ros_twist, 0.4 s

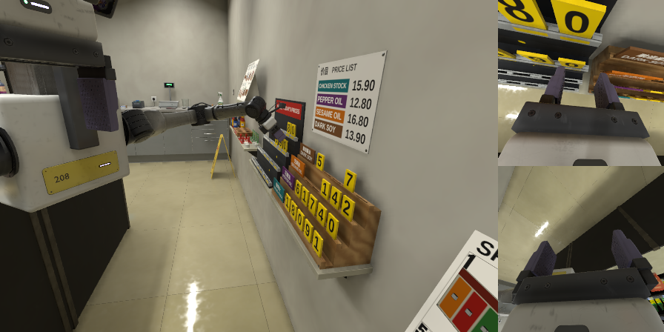R 518 -294 420, 0 0 -100, 0 -100 0, 94. L 489 624 248, 57 36 -74, 53 -85 0, 50. Base. Camera 757 -416 454, -35 88 -31, 93 38 2

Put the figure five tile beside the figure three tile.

right_twist: {linear: {x: 0.000, y: 0.000, z: 0.000}, angular: {x: 0.00, y: 0.00, z: 0.00}}
right_gripper: {position: 0.094}
left_twist: {linear: {x: 0.113, y: -0.188, z: 0.019}, angular: {x: 0.00, y: 0.00, z: 0.00}}
left_gripper: {position: 0.050}
cmd_vel: {linear: {x: 0.000, y: 0.000}, angular: {z: 0.000}}
